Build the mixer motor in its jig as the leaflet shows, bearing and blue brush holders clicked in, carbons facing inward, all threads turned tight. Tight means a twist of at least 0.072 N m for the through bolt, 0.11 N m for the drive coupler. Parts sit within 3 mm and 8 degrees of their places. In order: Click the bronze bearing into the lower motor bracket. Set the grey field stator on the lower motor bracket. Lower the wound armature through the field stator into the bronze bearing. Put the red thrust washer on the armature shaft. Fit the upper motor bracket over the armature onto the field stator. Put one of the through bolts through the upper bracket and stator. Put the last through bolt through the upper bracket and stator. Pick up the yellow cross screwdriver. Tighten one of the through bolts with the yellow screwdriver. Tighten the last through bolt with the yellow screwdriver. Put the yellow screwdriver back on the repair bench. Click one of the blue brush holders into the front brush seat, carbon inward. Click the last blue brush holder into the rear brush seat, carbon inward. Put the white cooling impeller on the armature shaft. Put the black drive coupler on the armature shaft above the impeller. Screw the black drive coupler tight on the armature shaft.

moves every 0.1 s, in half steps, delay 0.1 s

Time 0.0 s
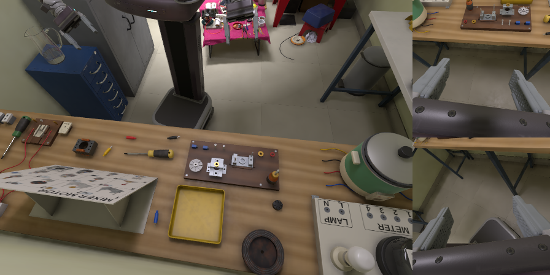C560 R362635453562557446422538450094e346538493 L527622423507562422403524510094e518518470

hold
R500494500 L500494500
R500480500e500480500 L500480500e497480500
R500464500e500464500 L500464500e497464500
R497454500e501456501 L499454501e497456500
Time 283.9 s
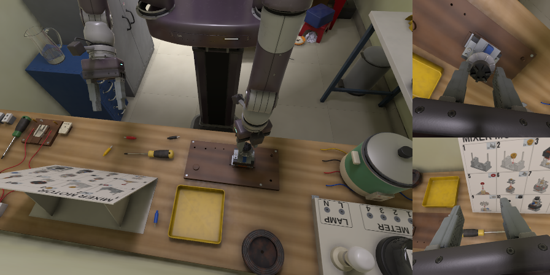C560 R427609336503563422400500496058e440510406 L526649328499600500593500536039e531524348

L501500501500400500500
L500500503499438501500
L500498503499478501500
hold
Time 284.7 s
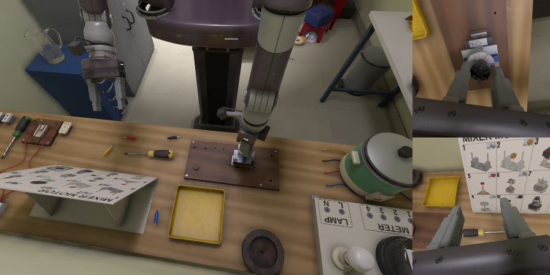C560 R427609336503563422400500496058e440510406 L526648328500600500548500587028e531524348

L501500501500500500500
hold
L503504503
L501510501500508500500
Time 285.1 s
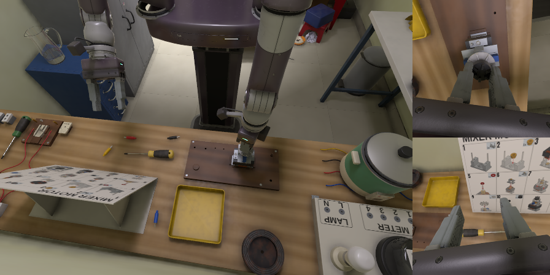C560 R427609336503563422400500496058e440510406 L526648328500600500549500587027e531524348

L501510501500546500500
L503510503499586499500
L503510503499604499500
L501510501501608499500
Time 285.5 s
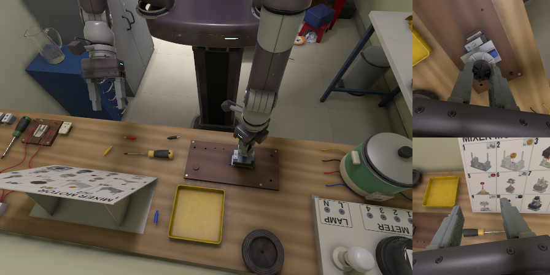C560 R427609336503563422400500496058e440510406 L526648328500600500587500550027e531524348

L501510501501610499500
L503510503500610500500
L503510503500610500500
L501512501500610497500
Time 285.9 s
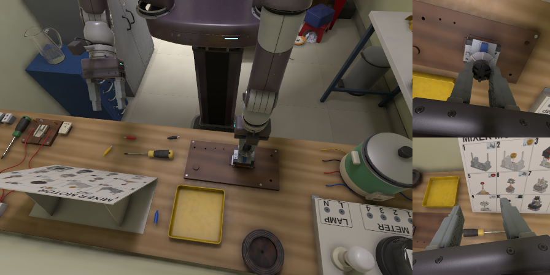C560 R427609336503563422400500496058e440510406 L526649328500600500595500470027e532524348

L500514503500608497500
L501516504500608500500
L503520503500610500500
L503522503501610499500
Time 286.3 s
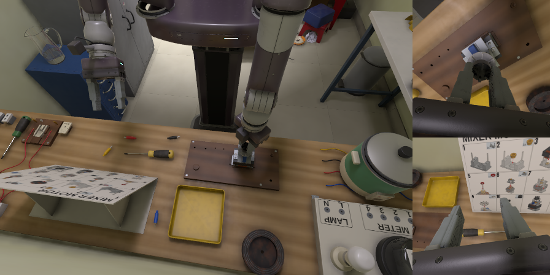C560 R427609337503563422400500496058e440510406 L526649328500600500542500409027e531525348

L503524503501608499500
L503524503501608499500
L503524503500610497500
L503524503500610497500
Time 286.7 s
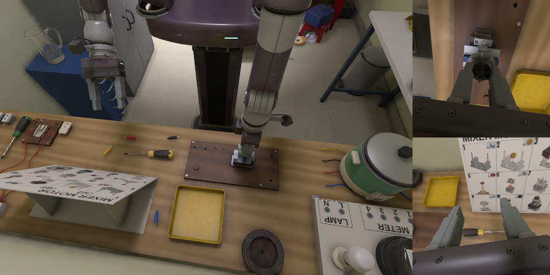C560 R427609337503563422400500496058e440510406 L526649328500600500472500404027e531525348

L503524503501610499500
L503524503501610499500
L504524504500610500500
L504524504500602500500
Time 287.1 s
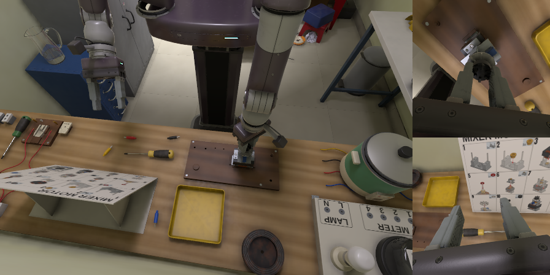C560 R427609337503563422400500496058e440510406 L526649328500600500406500465027e531525348

L503524503501564499500
L503522503501524499500
L503514503
L504504504
